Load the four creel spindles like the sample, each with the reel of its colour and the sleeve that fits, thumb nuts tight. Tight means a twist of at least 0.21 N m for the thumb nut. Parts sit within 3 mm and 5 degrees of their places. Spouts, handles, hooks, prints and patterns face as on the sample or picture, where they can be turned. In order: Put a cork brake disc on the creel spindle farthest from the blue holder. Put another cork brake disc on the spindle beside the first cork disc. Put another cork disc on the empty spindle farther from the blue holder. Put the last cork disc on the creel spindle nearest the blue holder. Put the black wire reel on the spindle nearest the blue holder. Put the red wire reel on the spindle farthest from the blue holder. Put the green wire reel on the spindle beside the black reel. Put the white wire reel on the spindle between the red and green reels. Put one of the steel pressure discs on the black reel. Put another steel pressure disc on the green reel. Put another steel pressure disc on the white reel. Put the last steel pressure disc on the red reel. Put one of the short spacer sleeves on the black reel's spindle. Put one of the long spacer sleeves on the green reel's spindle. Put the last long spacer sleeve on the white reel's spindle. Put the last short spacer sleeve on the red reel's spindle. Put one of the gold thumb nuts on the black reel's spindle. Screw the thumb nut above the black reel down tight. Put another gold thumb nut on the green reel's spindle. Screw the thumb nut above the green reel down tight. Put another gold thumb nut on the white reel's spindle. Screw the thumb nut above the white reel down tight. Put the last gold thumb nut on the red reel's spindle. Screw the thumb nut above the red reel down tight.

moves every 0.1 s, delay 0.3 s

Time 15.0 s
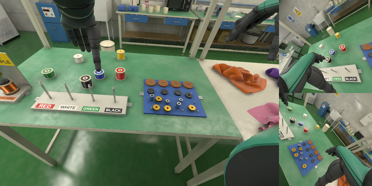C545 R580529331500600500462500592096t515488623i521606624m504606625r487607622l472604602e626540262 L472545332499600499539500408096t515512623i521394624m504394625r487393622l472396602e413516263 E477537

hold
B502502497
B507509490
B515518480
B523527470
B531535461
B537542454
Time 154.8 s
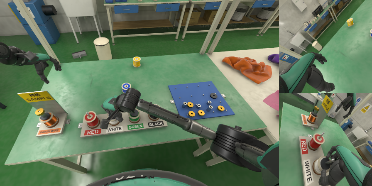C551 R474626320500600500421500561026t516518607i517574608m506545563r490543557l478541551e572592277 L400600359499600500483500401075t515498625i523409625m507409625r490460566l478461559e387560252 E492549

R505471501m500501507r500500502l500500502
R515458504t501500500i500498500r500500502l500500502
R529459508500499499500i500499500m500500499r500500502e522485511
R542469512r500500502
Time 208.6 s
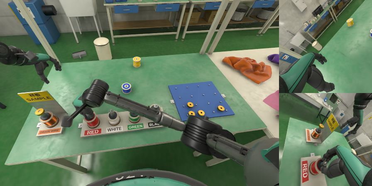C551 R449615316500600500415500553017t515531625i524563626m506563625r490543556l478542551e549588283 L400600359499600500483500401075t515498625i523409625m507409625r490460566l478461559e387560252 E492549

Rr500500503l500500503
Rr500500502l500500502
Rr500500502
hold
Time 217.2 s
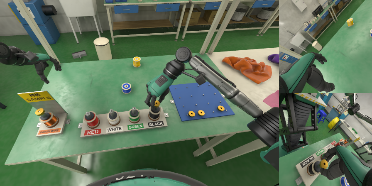C551 R523609326500600500415500447024t514527625i524567626m506566625r490543556l478542551e596576282 L400600359499600500483500401075t515498625i523409625m507409625r490460566l478461559e387560252 E492549

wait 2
Rt501509498i499494499m500496499
Rt500501500i500499500m500499500
Rt500499500i500501500m500501500
Rt500499500i500502500m500502500
Rt500498500i500502500m500502500
Rt500498500i500503500m500503500
Rt500493500i500506500m500507500r500500503l500499503
Ri500505500m500505500r500499504
Rt501496500r500498507l501498506
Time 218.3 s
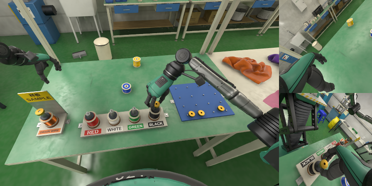C551 R523610326500600500415500447029t514525625i524570626m506569625r490543556l478542551e596577281 L400600359499600500483500401075t515498625i523409625m507409625r490460566l478461559e387560252 E492549

Rt501499499l501499503
Rr500500503l500500502
Rr500500502l500500502
R498500498r500500502
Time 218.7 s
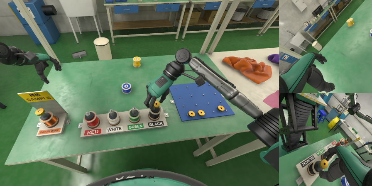C551 R523610326500600500415500447040t515519625i524575626m506574625r490541562l478540556e596577281 L400600359499600500483500401075t515498625i523409625m507409625r490460566l478461559e387560252 E492549

R494501496i500499499
R493502492r500500502l501500502
R495501488
R495500484
R490500483t502505500l500499501
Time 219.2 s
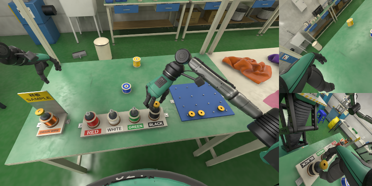C551 R522610325500600500415500447040t515519624i524575626m506574625r490541565l478540558e596577281 L400600359499600500483500401075t515498625i523409625m507409625r490460566l478461559e387560252 E492549

R484500485t502509500
R479500490t501513500
R479500498t497516499
R483500507500499500500t492515499
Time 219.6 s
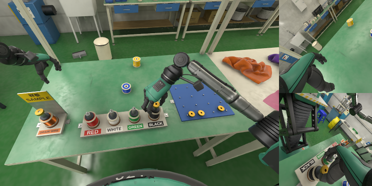C551 R520610320500600500415500447049t515510624i524574625m506574625r490541566l479539559e596578279 L399600359499600500483500401075t515498625i523409625m507409625r490460566l478461559e387560252 E492549

R492500515t490510499
R501501518t491503499
R510500517t495498500
R517500513t497494501
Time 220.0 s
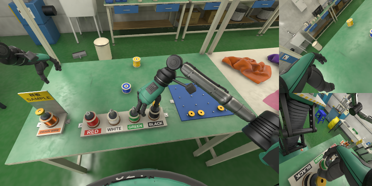C551 R513610319500600500415500447035t520524624i524574625m506574625r490541566l478539560e593579282 L400600359499600500483500401075t515498625i523409625m507409625r490460566l478461559e387560253 E492549

R520500508t499490502
R520501501t503487502
R516501492t507487502
R509500485t510490501
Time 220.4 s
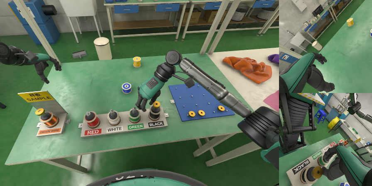C551 R516610325500600500415500447027t509532622i524574625m506574625r490541566l478539560e592578283 L400600359500600500483500401075t515498625i523409625m507409625r490460566l478461559e387560252 E492549

R499500482t510495501
R490500482t508500500
R484500486t505504500
R480500492t502508500
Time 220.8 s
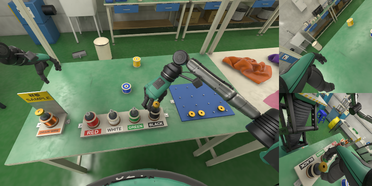C551 R521611323500600500415500447044t511515624i524574625m506574625r490541566l478539560e596577280 L400600359499600500483500401075t515498625i523409625m507409625r490460566l478461559e387560252 E492549

R481500499t498512500
R485499507t495511500
R492499513t490511499
R500500518t488506499
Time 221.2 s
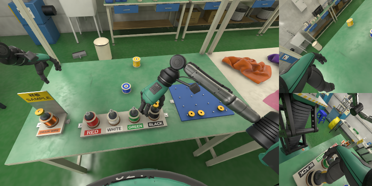C551 R516611318500600500415500447048t523511625i524574625m506574625r490541566l478539560e594579280 L399600359499600500483500401075t515498625i523409625m507409625r490460566l478461559e387560252 E492549

R509501519t489500500
R517501516t490494501
R521501510t493488502
R522502502t498483502
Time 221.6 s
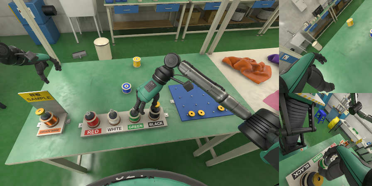C551 R513611322500600500415500447030t521529623i524574625m506574625r490541566l478539560e591579283 L400600359500600500483500401075t515498625i523409625m507409625r490460566l478461559e387560253 E492549

R517502494t503483502
R510501486t508488502
R500500483t509494501
R490499483t508499501
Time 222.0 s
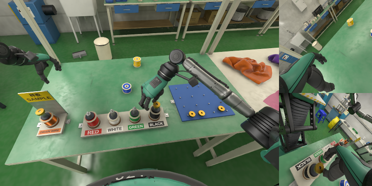C551 R519611325500600500415500447034t505525623i524574625m506574625r490541566l478539560e594578282 L400600359500600500483500401075t515498625i523409625m507409625r490460566l478461559e388560252 E492549

R484500487t506503500
R480500492t503508500
R481500499t499513500
R484499507t495515500
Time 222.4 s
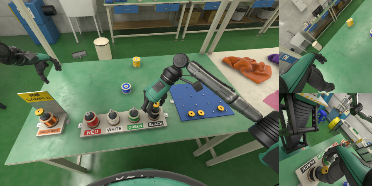C551 R520611320500600500415500447051t515508625i524574625m506574625r490541566l478539560e596578279 L399600359499600500483500401075t515498625i523409625m507409625r490460566l478461559e387560252 E492549

R491499514t493514499
R499500519t490511499
R509500520t488503499
R517501517t486496500
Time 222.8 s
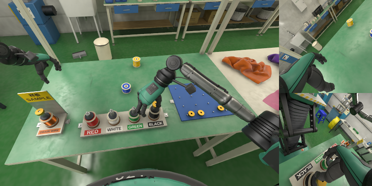C551 R514611319501600500415500447045t528514625i524574625m506574625r490541566l478539560e592580281 L399599359499600500483500401075t515498625i523409625m507409625r490460566l478461559e387560253 E492549

R521501511t488489502
R522502503t493482503
R518502498t500480504
Rt505484502
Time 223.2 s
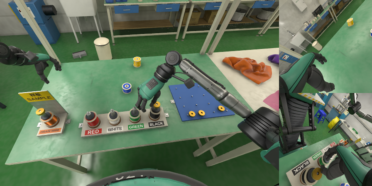C551 R515611324500600500415500447023t515536621i524574625m506574625r490541566l478539560e592578283 L400600359500600500483500401075t515498625i523409625m507409625r490460566l478461559e388560252 E492549

Rt508491501
Rt507500501
Rt506504500
Rt503506500
